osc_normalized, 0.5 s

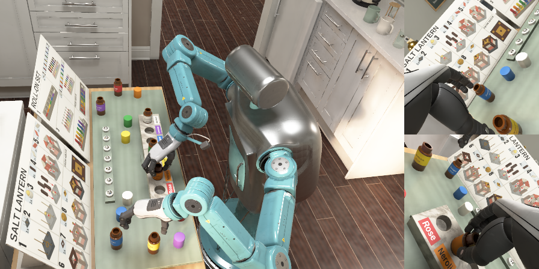R 486 113 88, 5 -4 -100, 94 34 3, 29, tips 15 24 124, 22 66 125, 4 69 126. L 556 347 138, 7 -2 -100, -94 35 -7, 83, tips 15 3 125, 21 -95 126, 4 -96 125. Base. Camera 642 880 996, -25 -69 -68, -97 22 13

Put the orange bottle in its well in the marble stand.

[0.029, -0.138, 0.161, 0.000, 0.000, 0.000, -0.05, 0.000, -0.061, 0.002, 0.001, 0.075, 0.001, -0.001, 0.070, -0.004, -0.129, -0.002, -0.141, -0.005, 0.002, 0.002, -0.23, -0.002, -0.057, 0.002, -0.001, 0.052, 0.001, 0.000, 0.047, 0.000, 0.000, 0.000, 0.000]
